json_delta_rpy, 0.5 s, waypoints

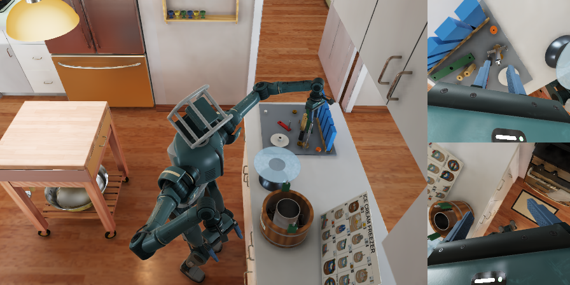R 390 -380 372, 42 0 -91, -32 -94 -15, 110. L 421 590 251, 13 -5 -99, -36 -93 0, 34. Base. Camera 617 -874 1507, -34 59 -73, 87 50 0

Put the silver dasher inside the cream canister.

{"right": {"position": {"x": -0.1, "y": -0.2, "z": -0.3}}, "left": {"position": {"x": 3.1, "y": -1.9, "z": -68.1}, "rotation": {"roll": -0.1, "pitch": -0.4, "yaw": 0.0}}}
